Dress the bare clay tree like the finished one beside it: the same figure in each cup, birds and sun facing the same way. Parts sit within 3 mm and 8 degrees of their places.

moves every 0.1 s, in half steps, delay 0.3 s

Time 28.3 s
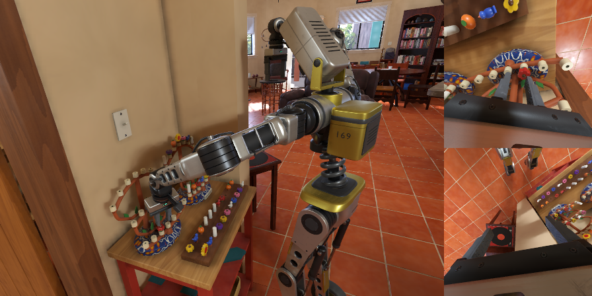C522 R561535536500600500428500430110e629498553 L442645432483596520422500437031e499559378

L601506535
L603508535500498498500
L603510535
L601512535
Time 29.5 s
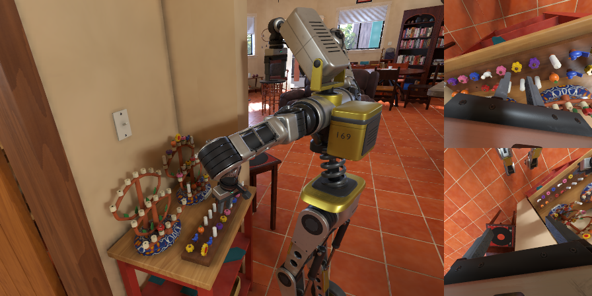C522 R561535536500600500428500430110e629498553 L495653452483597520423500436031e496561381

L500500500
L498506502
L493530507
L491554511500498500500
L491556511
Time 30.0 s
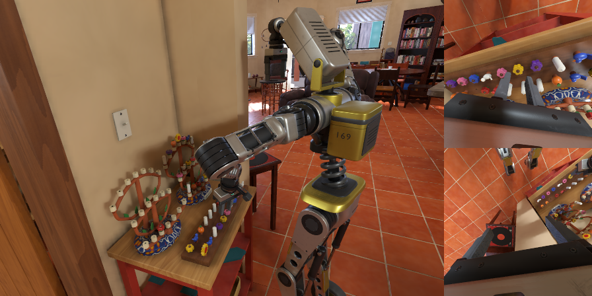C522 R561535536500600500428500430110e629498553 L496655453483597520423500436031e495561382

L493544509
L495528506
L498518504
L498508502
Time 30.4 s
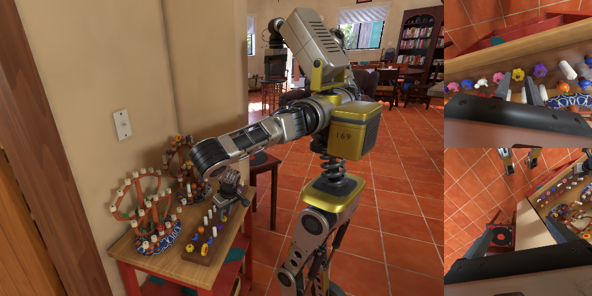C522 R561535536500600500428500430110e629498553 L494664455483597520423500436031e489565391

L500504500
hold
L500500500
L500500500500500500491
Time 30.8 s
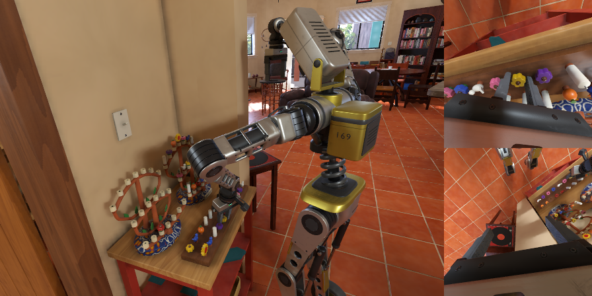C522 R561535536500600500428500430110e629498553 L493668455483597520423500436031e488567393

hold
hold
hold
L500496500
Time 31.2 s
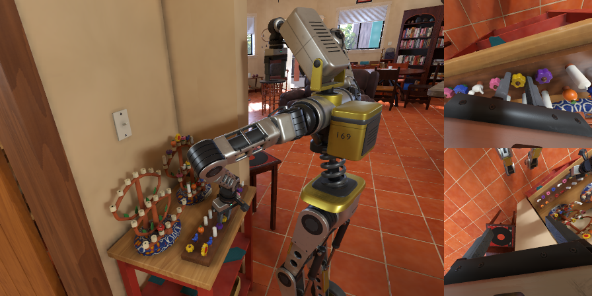C522 R561535536500600500428500430110e629498553 L493668455483596520423500436026e488567393

L500476500
L496454500
L482436498
L464428496
L440436494
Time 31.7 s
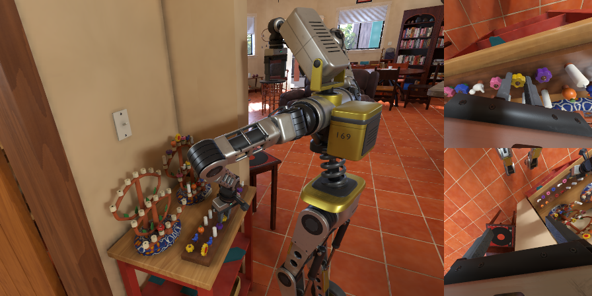C522 R561535536500600500428500430110e629498553 L493665455483597520423500436026e490565390

L420448493500502500500
L408456492
L406462492
L405470490
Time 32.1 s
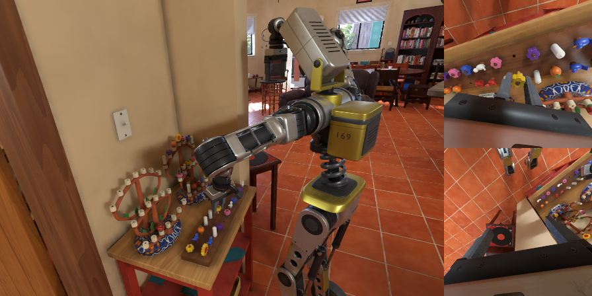C522 R561535536500600500428500430110e629498553 L481649454483597520423500436026e496560381

L405476490
L404484492500502500500
L409492490
L422504492
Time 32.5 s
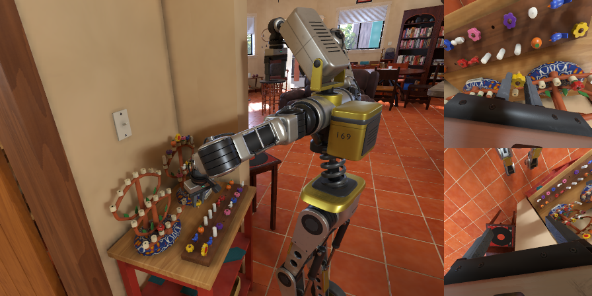C522 R561535536500600500428500430110e629498553 L463643452484597520423500436026e496559381

L442516494
L468524497
L488526499
L498516500
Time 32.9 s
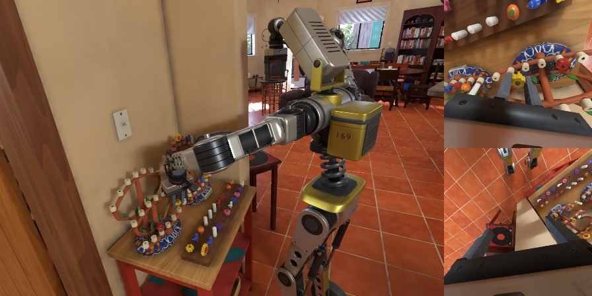C522 R561535536500600500428500430110e629498553 L445642450484597521422501437026e492560386

hold
hold
L500514500
L500526500
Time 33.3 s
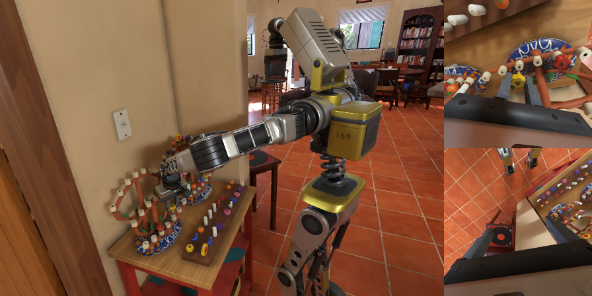C522 R561535536500600500428500430110e629498553 L443647450484597520422500437026e491561388

L500528500
L500520498
L500510500
hold
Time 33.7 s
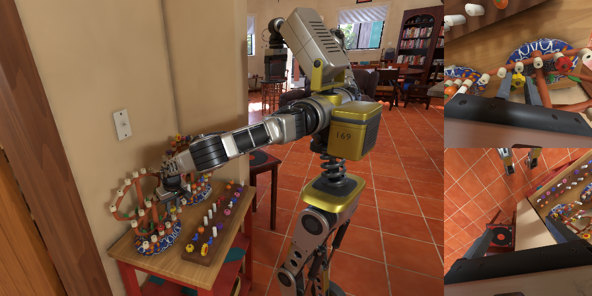C522 R561535536500600500428500430110e629498553 L443651450484597520422500437026e490562390

hold
hold
L502508500
L500516500
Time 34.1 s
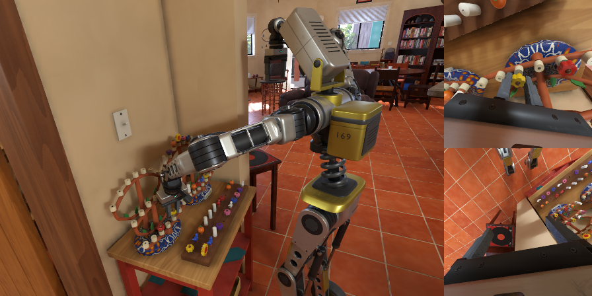C522 R561535536500600500428500430110e629498553 L442652450484597520422500437026e489562390

L500514500
L500504500500500500510
L500502500500500500505
hold
L500500500
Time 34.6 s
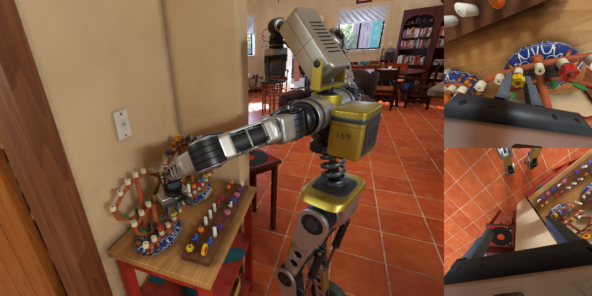C522 R561535536500600500428500430110e629498553 L443654450484597520422500437026e489562391

L502494500
L505476494
L511456489500502500500
L541456478500508500500
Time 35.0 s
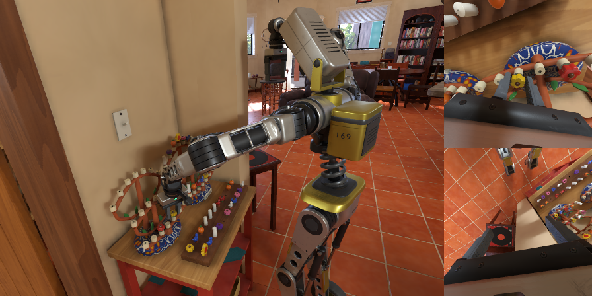C522 R561535536500600500428500430110e629498553 L443654450484597520422500437031e489562391

L570470469500516500500
L588492467500524500500
L594510468500528500500
L586522471500524500500
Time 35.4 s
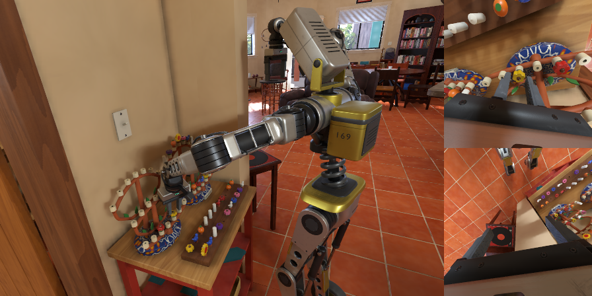C522 R561535536500600500428500430110e629498553 L449647447485597521420500440031e496560381

L569528475500518500500
L542534484500510498500
L519534494500504498500
L504522498
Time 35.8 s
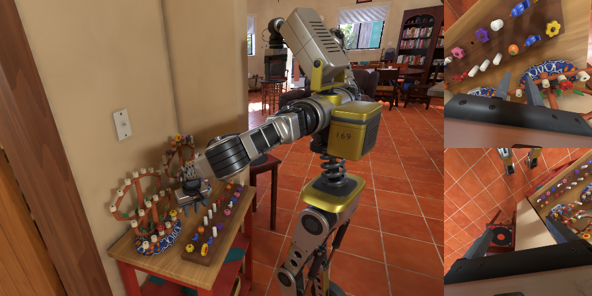C522 R561535536500600500428500430110e629498553 L467649440488596523410499455031e504557373

hold
L500500500
hold
L500504502
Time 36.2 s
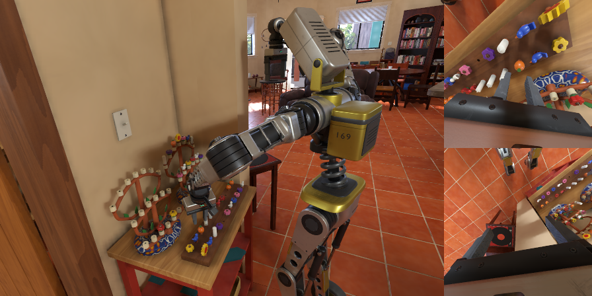C522 R561535536500600500428500430110e629498553 L471654439489597524409500458031e503558374

L498528500
L500552498
L500554500
L500542500
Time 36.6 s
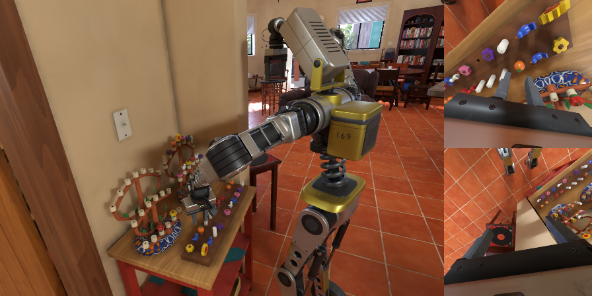C522 R561535536500600500428500430110e629498553 L471655439489597524409500458031e502558375

L500528500
L500518500
L500510498
L500504500
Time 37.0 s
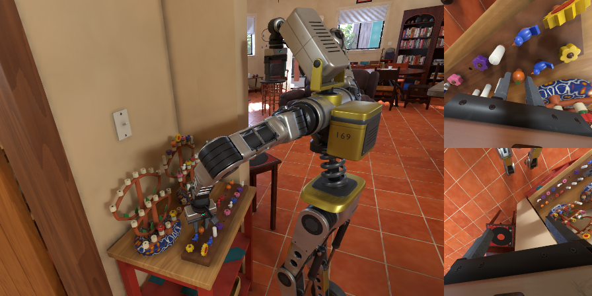C522 R561535536500600500428500430110e629498553 L471666439489597524409500458031e497561380

hold
hold
L500500500500500500491
hold
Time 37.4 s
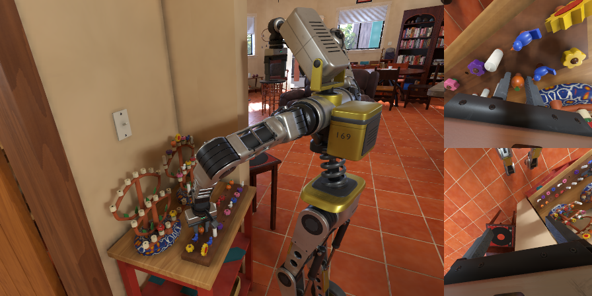C522 R561535536500600500428500430110e629498553 L471668439489597524409500458031e496561381

hold
hold
L500496500
L500474500
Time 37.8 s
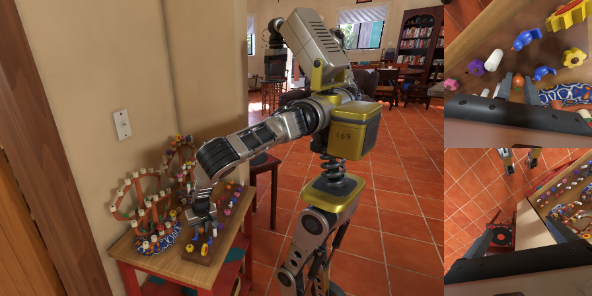C522 R561535536500600500428500430110e629498553 L471668439489597524409500458025e496561381

L496450500
L479436490
L460432480
Re500498500 L437440469500502500500e527496477
L420452461
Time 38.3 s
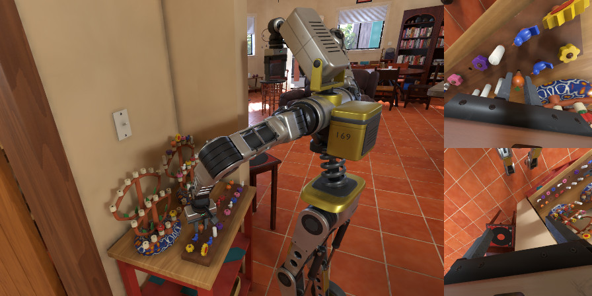C522 R561535536500600500428500430110e629498553 L470660438489597524409500458025e501558376

L412458460
L412464458
L412466460
L414472459
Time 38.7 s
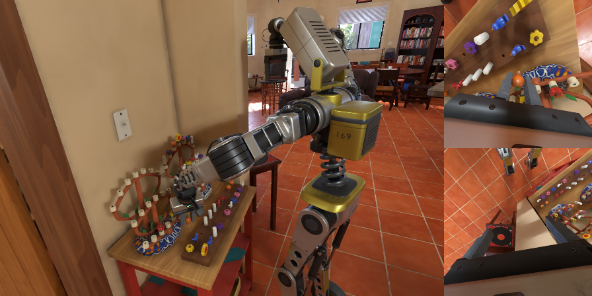C522 R561535536500600500428500430110e629498553 L456648431490597524409500459025e504558373

L423484464
L439496471
L464512484
L485522492
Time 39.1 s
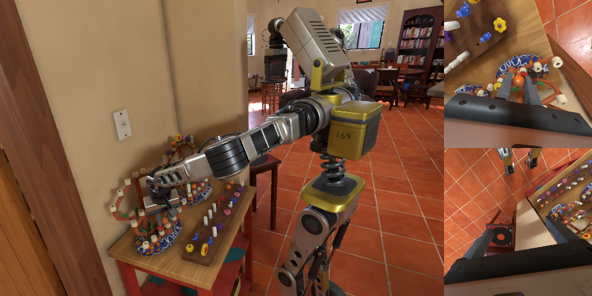C522 R561535536500600500428500430110e629498553 L437641423490597524409501459025e499558378

L498518498
hold
hold
hold
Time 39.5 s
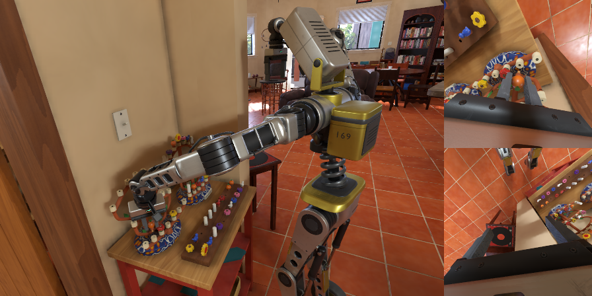C522 R561535536500600500428500430110e629498553 L431644420490597524409500459025e496559381

L500512500
L500524498
L502526498
L500520500
